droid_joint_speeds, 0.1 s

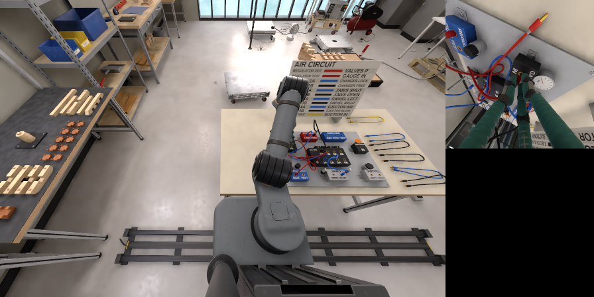R joints -4 23 61 86 -59 52 28, 553 -265 71, -21 -45 -87, 38 78 -50, 15. Torso joints 853. Base. Head 0 57. Camera 9 169 841, 54 0 -84, 0 -100 0

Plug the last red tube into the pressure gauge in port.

[0.07, 0.06, -0.12, 0.13, 0.29, -0.29, -0.16, 1.00, 0.000, 0.000, 0.000, 0.00, 0.00, 0.00]
